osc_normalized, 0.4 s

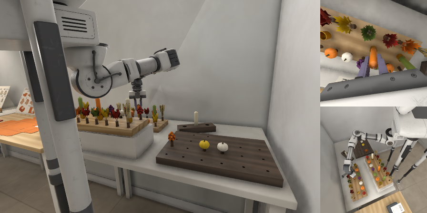R 652 352 125, -1 0 -100, 81 -59 -1, 21. Base. Camera 49 -531 382, 65 72 -23, 73 -68 -5

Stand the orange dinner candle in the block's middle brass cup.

[0.000, 0.000, 0.000, 0.000, 0.000, 0.000, 0.27, 0.000, 0.000, 0.000]
